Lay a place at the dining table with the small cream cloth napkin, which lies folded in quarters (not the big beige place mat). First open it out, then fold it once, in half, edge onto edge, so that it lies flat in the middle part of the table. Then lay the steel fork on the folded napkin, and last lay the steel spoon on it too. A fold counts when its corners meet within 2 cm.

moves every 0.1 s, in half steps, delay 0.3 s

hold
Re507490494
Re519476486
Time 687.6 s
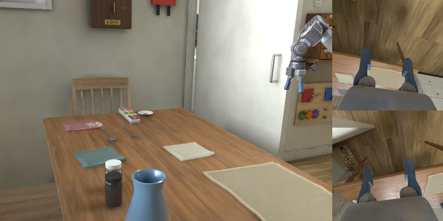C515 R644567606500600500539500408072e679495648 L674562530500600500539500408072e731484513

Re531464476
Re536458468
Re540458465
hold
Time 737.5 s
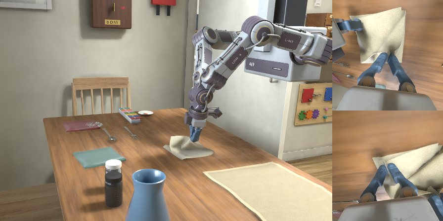C515 R530611562496600498555501416001e540511601 L527602535491597521515523404002e573501522

R495486497499492502500 L501492498
R498494501
hold
hold
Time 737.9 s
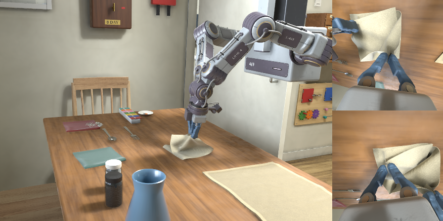C515 R528607561492600497562502422001e541506601 L527599534492598519518520404002e573499522

hold
hold
hold
hold
hold
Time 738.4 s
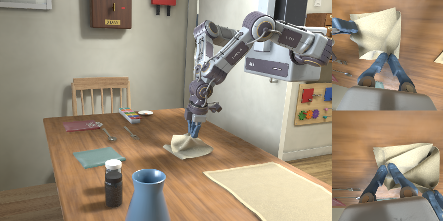C515 R528607561492600496563502422001e541506601 L527599534492598519518520404002e573499522

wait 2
R494494500501496504500 L499494496499498502500
R488486501500490508500 L496488493495498506500
R480478504501484512500 L495480489492496507500
R475470505501480516500 L494474485490494509500
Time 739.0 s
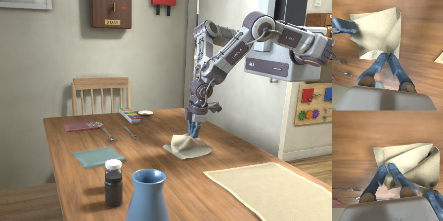C515 R528607561492600496563502422001e541506601 L527599534492598519518520404002e573499522

R469462507502474520500 L493466483489494512500
R464454506503470524500 L491460478485494513500
R460448506504464526500 L491454476484492515500
R456444507502462529500 L490452474482492516500
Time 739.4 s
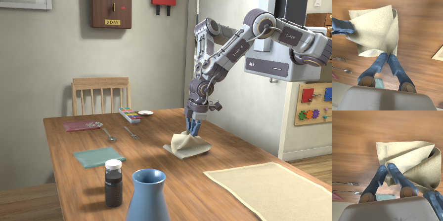C515 R525603562486599496569507428001e542501601 L526596532488598515520517403002e575494523

R452442508503460530500e514452512 L490450474482490516500
R452442508503460530500e514454512 L490450472482492516500
R452442508503460532500e513456515 L488450472482490518500
R452442506503460532500 L485450471482490518500
